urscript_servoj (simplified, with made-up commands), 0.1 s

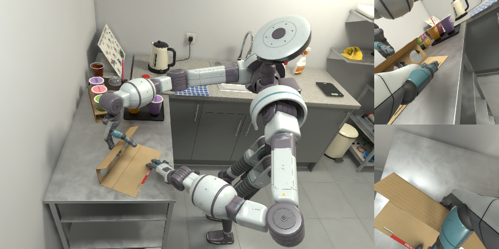R joints 92 -1 -74 56 77 -98 70, 721 212 1009, -69 18 -70, 67 -18 -72, 108, tips 21 -6 153, 30 122 155, 6 122 155. L joints 30 79 -40 123 76 -28 -13, 512 302 890, 10 -11 -99, -66 73 -15, 29, tips 72 -128 92, 37 -177 120, 6 -177 139. Torso joints 522. Base. Camera 502 1147 1978, -6 -77 -63, -99 -4 14
right: servoj([1.6079, -0.0222, -1.2830, 0.9751, 1.3387, -1.7133, 1.2155])
right: rq_move(23)
right: set_thumb([0.021, -0.006, 0.153])
right: set_index([0.030, 0.122, 0.155])
right: set_middle([0.006, 0.122, 0.155])
left: servoj([0.5168, 1.3855, -0.7038, 2.1434, 1.3208, -0.4948, -0.2351])
left: rq_move(193)
left: set_thumb([0.072, -0.128, 0.092])
left: set_index([0.037, -0.177, 0.120])
left: set_middle([0.006, -0.177, 0.139])
set_torso([0.522])
set_base([0.000, 0.000, 0.0000])

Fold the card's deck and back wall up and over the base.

right: servoj([1.5961, -0.0110, -1.2811, 1.0218, 1.3371, -1.7194, 1.2486])
right: rq_move(22)
right: set_thumb([0.021, -0.005, 0.153])
right: set_middle([0.006, 0.123, 0.155])
left: servoj([0.5116, 1.3557, -0.6880, 2.1558, 1.1217, -0.5616, 0.0011])
left: rq_move(185)
left: set_index([0.037, -0.176, 0.120])
left: set_middle([0.006, -0.187, 0.130])
set_base([0.000, 0.000, 0.0001])
